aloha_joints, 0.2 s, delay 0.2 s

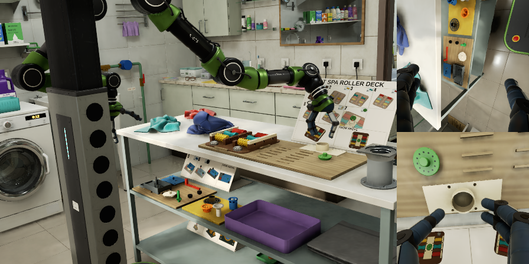R joints 21 38 51 -38 -76 -105, 644 -504 87, 0 0 -100, 0 100 0, 56, tips 0 -37 146, 12 36 147, -12 36 147. L joints 0 -54 141 0 -95 0, 200 219 97, 53 0 -85, -85 0 -53, 126, tips 0 75 145, 12 -74 147, -12 -74 147. Torso joints 709. Base. Camera -756 -1405 509, 63 74 -24, 75 -66 -7
[-0.006, -0.939, 2.460, 0.001, -1.656, 0.004, 1.00, 0.000, 0.075, 0.145, 0.012, -0.074, 0.147, -0.012, -0.074, 0.147, 0.360, 0.661, 0.884, -0.668, -1.322, -1.838, 0.44, 0.000, -0.037, 0.146, 0.012, 0.036, 0.147, -0.012, 0.036, 0.147, 0.709, 0.000, 0.000, 0.000]

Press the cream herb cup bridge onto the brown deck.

[-0.007, -0.939, 2.460, 0.001, -1.656, 0.004, 1.00, 0.000, 0.075, 0.145, 0.012, -0.074, 0.147, -0.012, -0.074, 0.147, 0.358, 0.664, 0.852, -0.675, -1.299, -1.815, 0.45, 0.000, -0.037, 0.146, 0.012, 0.036, 0.147, -0.012, 0.035, 0.147, 0.709, 0.000, 0.000, 0.000]
